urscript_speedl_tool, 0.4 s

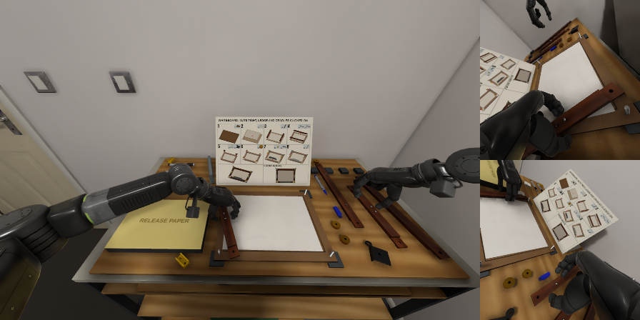R 396 386 327, 0 100 0, -57 0 82, 40, tips 15 19 125, 24 74 126, 7 75 125, -10 40 66, -22 39 60. L -55 494 341, 0 100 0, -96 0 -29, 45, tips 15 -17 124, 23 -77 125, 6 -77 125, -10 -40 66, -21 -39 60. Base. Head 0 30. Camera 531, 0 59 81, 100 0 0

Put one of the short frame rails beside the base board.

speedl(in_tool([0.000, 0.000, 0.000, 0.00, 0.00, 0.00]), a=5) # right
rq_move(148) # right
set_thumb([0.000, 0.000, 0.000]) # right
set_index([0.000, 0.000, 0.000]) # right
set_middle([0.000, 0.000, 0.000]) # right
set_ring([0.000, 0.000, 0.000]) # right
set_little([0.000, 0.000, 0.000]) # right
speedl(in_tool([0.000, 0.000, 0.000, 0.00, 0.00, 0.00]), a=5) # left
rq_move(172) # left
set_thumb([0.001, -0.015, 0.000]) # left
set_index([0.000, 0.005, 0.000]) # left
set_middle([0.000, 0.007, 0.000]) # left
set_ring([0.000, 0.000, 0.000]) # left
set_little([0.000, 0.000, 0.000]) # left
set_base([0.000, 0.000, 0.000])
set_head([0.00, 0.00])
